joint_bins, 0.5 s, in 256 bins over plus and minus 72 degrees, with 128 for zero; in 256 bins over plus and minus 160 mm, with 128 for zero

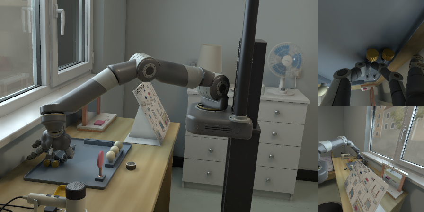R joints -42 70 -6 51 -51 90 22, 672 315 30, 14 -53 -84, 99 4 14, 0, tips 0 -14 175, 30 114 166, 0 9 178, -30 117 164. Torso joints 692. Base. Camera 85 1724 653, 12 -96 -25, -99 -14 5

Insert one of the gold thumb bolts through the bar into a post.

130 114 131 147 131 118 129 0 128 128 128 128 124 131 128 128 128 128 118 135 128 128 128 128
